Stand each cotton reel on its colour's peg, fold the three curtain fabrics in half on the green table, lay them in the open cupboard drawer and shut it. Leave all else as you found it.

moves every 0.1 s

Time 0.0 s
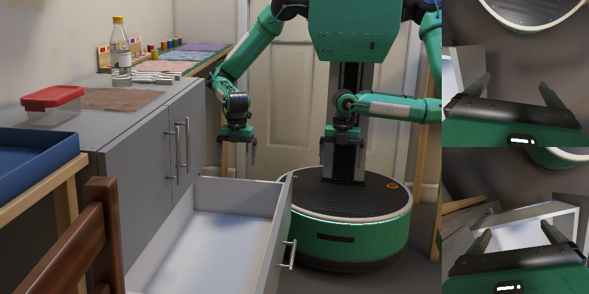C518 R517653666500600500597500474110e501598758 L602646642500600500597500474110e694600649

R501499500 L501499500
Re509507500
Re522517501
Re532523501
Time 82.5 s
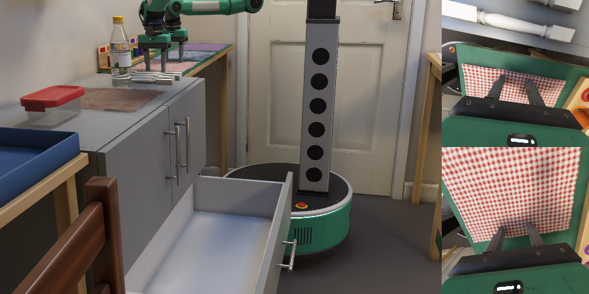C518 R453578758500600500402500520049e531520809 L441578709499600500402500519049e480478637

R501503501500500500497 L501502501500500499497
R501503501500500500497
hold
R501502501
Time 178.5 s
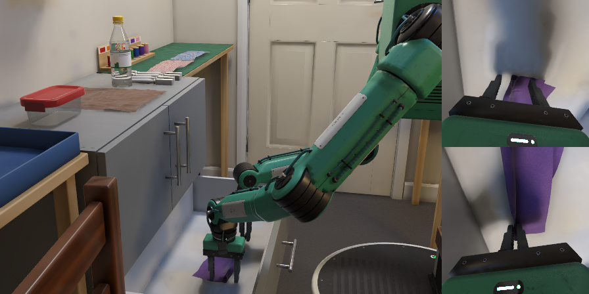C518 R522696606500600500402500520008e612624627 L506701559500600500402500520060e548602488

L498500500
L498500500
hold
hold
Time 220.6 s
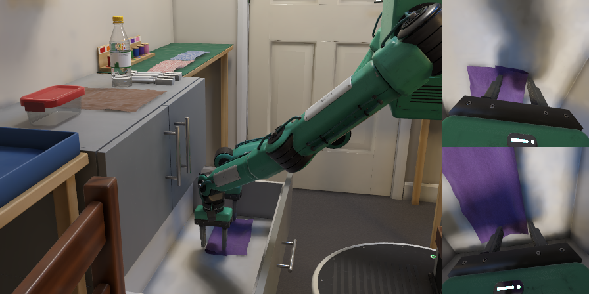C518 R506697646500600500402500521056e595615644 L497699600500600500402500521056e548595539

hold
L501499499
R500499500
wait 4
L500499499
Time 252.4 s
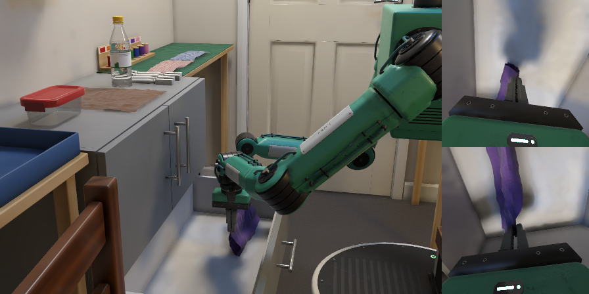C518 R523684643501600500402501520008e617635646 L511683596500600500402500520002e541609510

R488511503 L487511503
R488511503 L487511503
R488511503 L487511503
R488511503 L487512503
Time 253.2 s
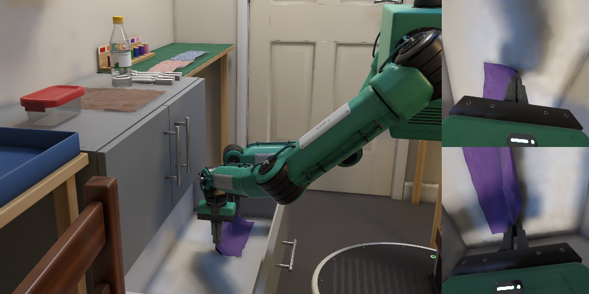C518 R513695645501600500402501520008e606632646 L499694599501600500402501520002e542608521

R490510502 L490511502
R492508502 L491509502
R495506501 L493506501
R496504501 L496504501
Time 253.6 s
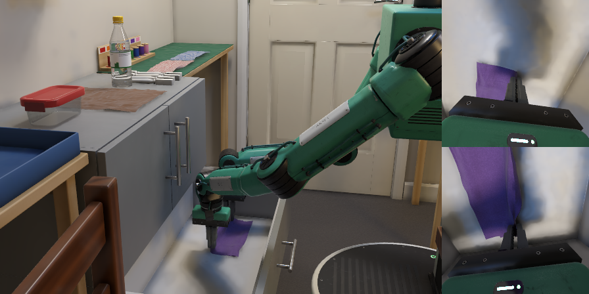C518 R510699645501600500402501520008e602631645 L496698600500600500402500520002e543607527

hold
hold
hold
R499500500500500500511
R498500500500500500526
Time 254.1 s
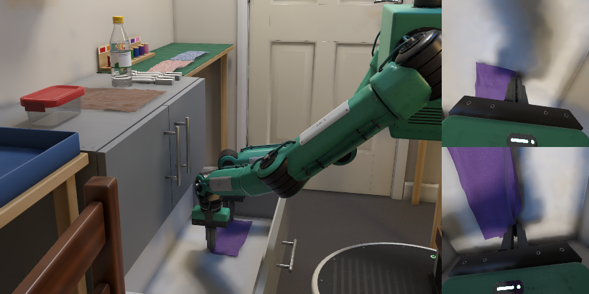C518 R509699646500600500402501520012e601630645 L495698600500600500402500520002e543607528

R496499501
R494498501500500500513
R492498501
R492498501500500500506
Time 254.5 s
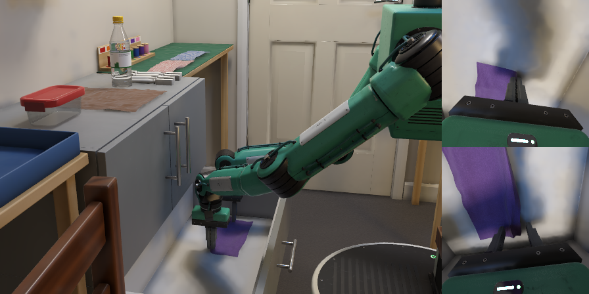C518 R506699646501600500402501520046e598629645 L495698600500600500402500520002e543607528

R493497502
R495497501
R496496501
R497496500
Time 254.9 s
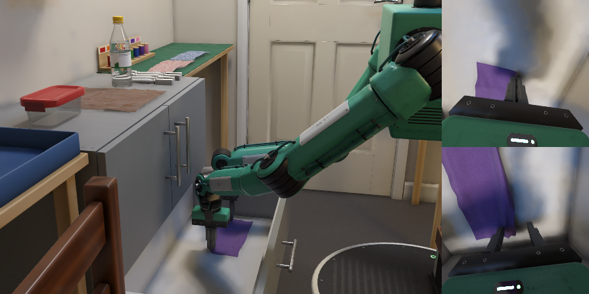C518 R503698647501600500402501520052e595628645 L495698600500600500402500520002e543607528

hold
hold
hold
R502499500500500500497
R503498500500500500491
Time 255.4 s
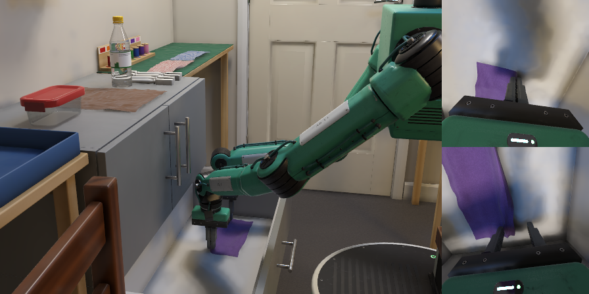C518 R503698647501600500402501520049e595628645 L495698600500600500402500520002e543607528

R505498499
R507498498501500501491
R509498497
R510498497500500500495
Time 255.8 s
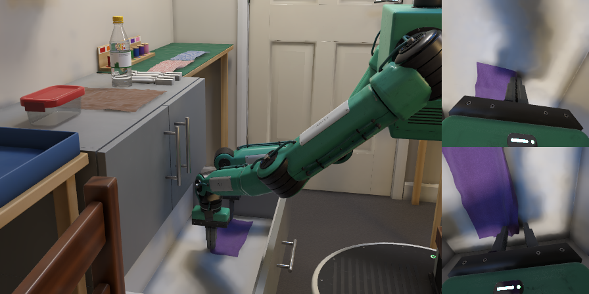C518 R506697646500600500402500520034e599630645 L495698600500600500402500520002e543607528

R510498498500500500500
R509500498
R507503498
R502505499
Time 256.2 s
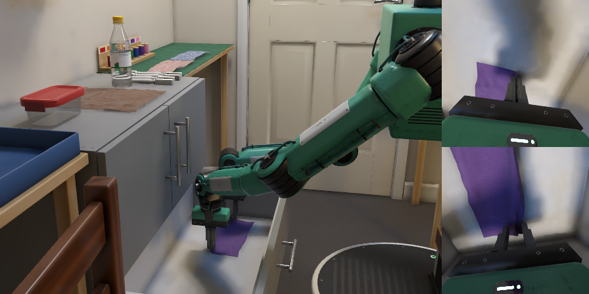C518 R510698645500600500402500520029e603631645 L495698600500600500402500520002e543607528

R501505500
R500503500
hold
R501502499
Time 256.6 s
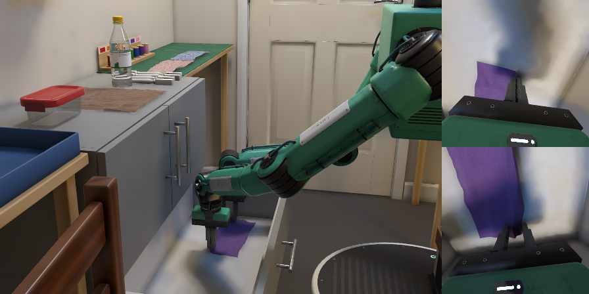C518 R510699646500600500402500520029e602631645 L495698600500600500402500520002e543607528

hold
hold
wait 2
R500499500500500500494
hold
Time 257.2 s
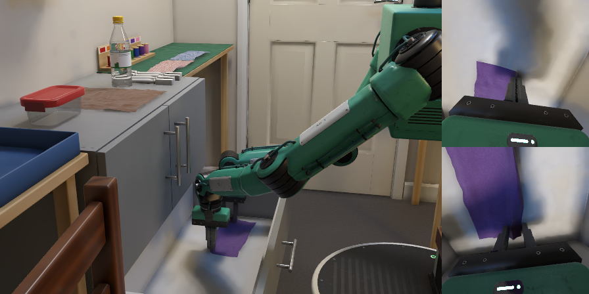C518 R510700646500600500402500520023e602631644 L495698600500600500402500520002e543607528

hold
hold
R501499500500500500494
hold
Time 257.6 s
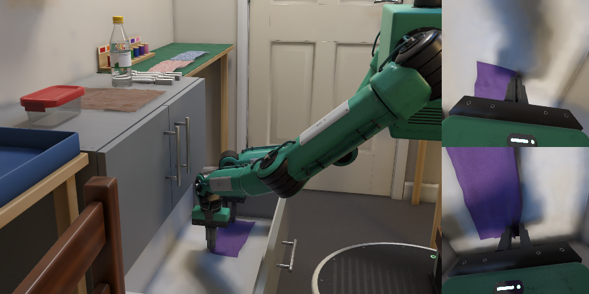C518 R510700646500600500402500520017e602631644 L495698600500600500402500520002e543607528

hold
hold
R500498499500500501494
hold
hold
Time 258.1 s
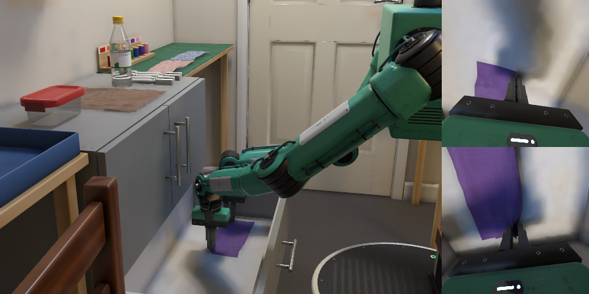C518 R510700645499600500402499520011e603631644 L495698600500600500402500520002e543607528

hold
R501499500501500500494
R501499500501500500494
hold
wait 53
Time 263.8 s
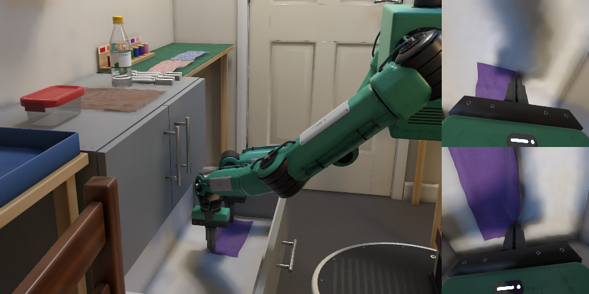C518 R510700645499600501402499520003e603631644 L495698600500600500402500520002e543607528

R499499500500500500511 L499499500500501500510
R498499500500500500525 L498499500500501500520
R495499501 L497499501500500500500
R493499501500500500510 L496499501500499500505
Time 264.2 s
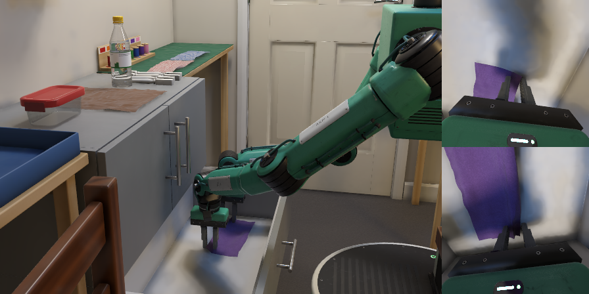C518 R508700646500600501402499520036e602631644 L494699600500600500402500521027e543606529

R492499501 L495498501
R493499501 L495498501
R493498502 L495497501
R491497502 L496496501
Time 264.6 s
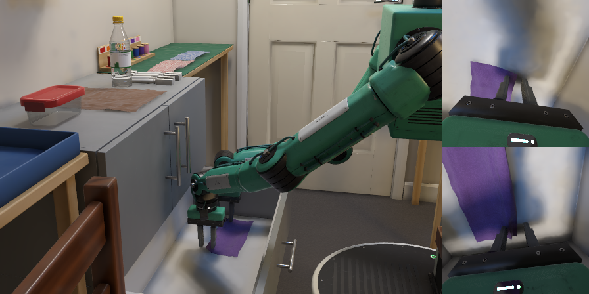C518 R505700647500600500402500520036e598629644 L492698600500600500402501520027e543605532

R491497502 L496496500
R493497502 L497495500
R494494502 L498492500
R496491501 L500490500
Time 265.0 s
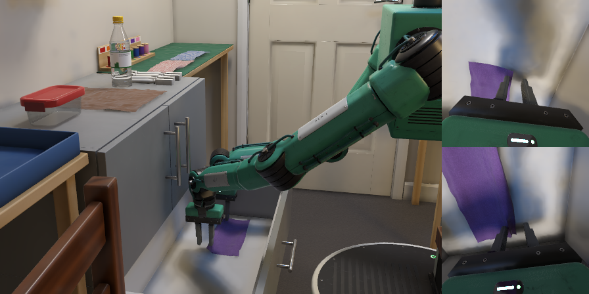C518 R502698647500600500402500520036e594627644 L491696601500600500402500520027e542604532

R499486500 L502488499
R502482499e502500506 L504486498
R505479499 L506483497
R508478498 L509481498
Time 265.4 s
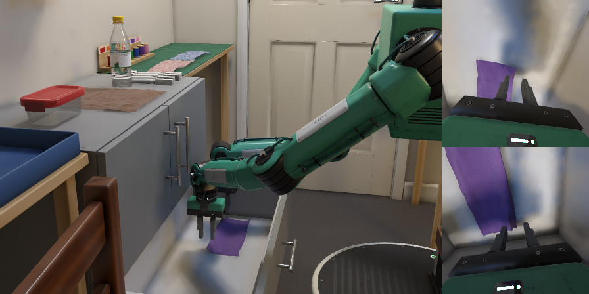C518 R503691647499600500402499520036e596628646 L492689600500600500402500520027e540604526

R511477497 L512481497
R514478496 L516481496e494500482
R518482496 L518483495
R519485495 L519485495
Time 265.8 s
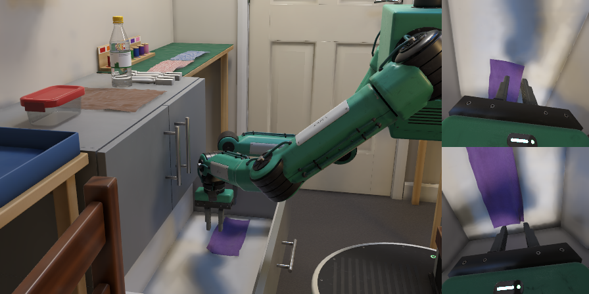C518 R509682646499600501402499520036e602630647 L499682599500600500402500520027e538605518

R517488495 L518489496
R514491496 L514491497
R508495498 L508495497
hold
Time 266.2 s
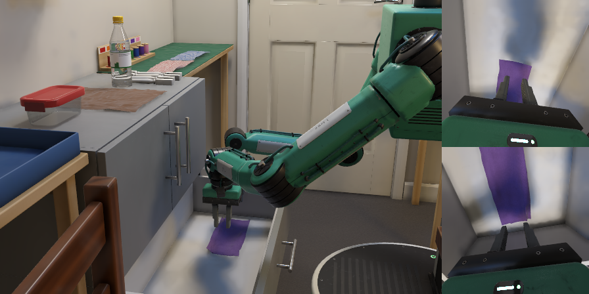C518 R514679645499600500402499520036e608632647 L504679598500600500402500520027e538606513

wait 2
R501499500
hold
R500494500500500500503 L500494500500501500506
R499485501 L500485500
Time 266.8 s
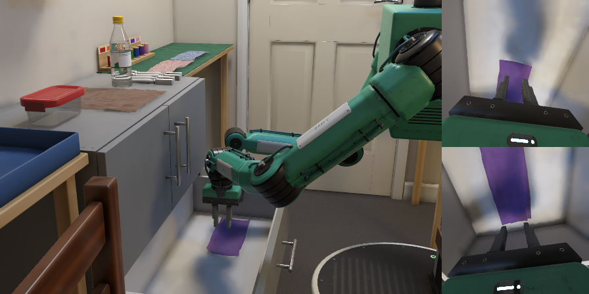C518 R514679645500600500402500520039e607632647 L504679598500600500402500521033e538606513

R499479501500500500505 L499479500500500500507
R500478501 L499477499
R500477502500500499504 L500477499500500500506
R500477502 L500478499
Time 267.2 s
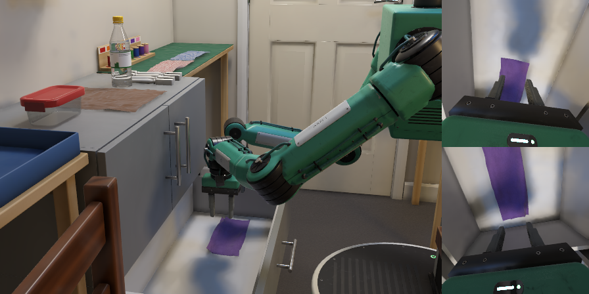C518 R514670645500600500402500520048e606631648 L504669598500600500402500521046e536603511

R499477501500500500504 L499478500500500500506
R499478501 L499477500
R500483501e495496505 L500482499
R501491500
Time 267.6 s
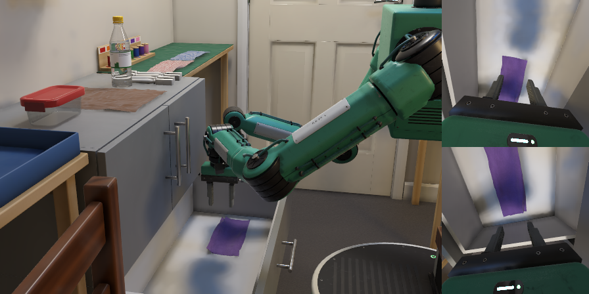C518 R513661646500600500402500520052e604630650 L503661598500600500402500521052e534601509

hold
hold
L500499500
R500498500 L500498500
R500496500 L500496500
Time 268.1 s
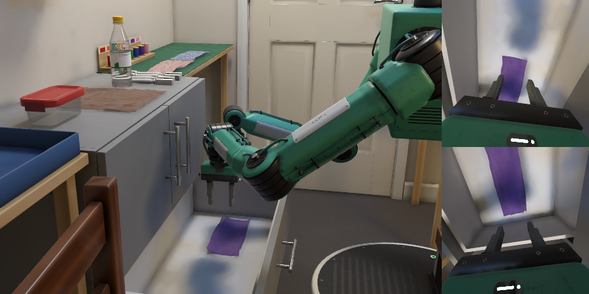C518 R513660646500600500402500520052e603630650 L503660598500600500402500521052e534601510

R500493499e499493500 L501493499e499492500
R501489499e499488500 L501489499e499487500
R501486500e499485500 L500485500e500485500
R501484500e499484500 L500484500e500485501
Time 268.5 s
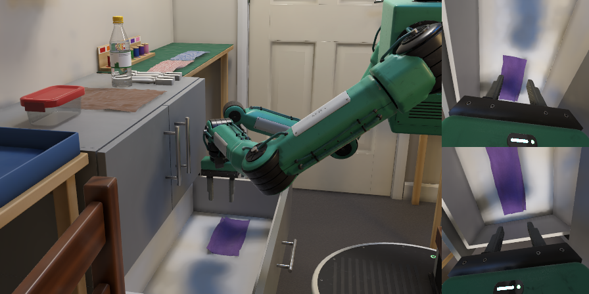C518 R514656646500600500402500520052e603626650 L503656598500600500402500521052e533596509

R500480500e498481500 L500481500e500482501
R500477499e498479500 L501477499e500480500
R500475499e498478500 L501474499e499478500
R501475500e498478500 L500475499e499478500
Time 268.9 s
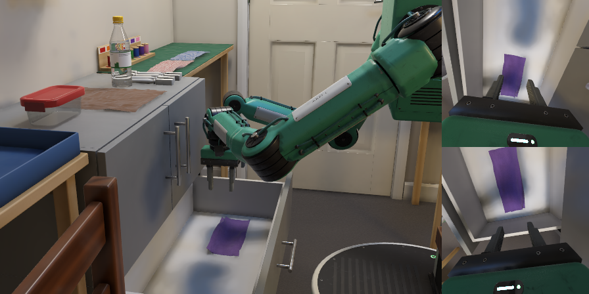C518 R513647646500600500402500520052e603617650 L503647598500600500402500521052e533588509

R501476500e498479500 L500477500e500479501
R501479499e499479499 L501479500e500480501
R500478499e498479499 L501478500e500479501
R500478500e498479500 L501478500e500479501
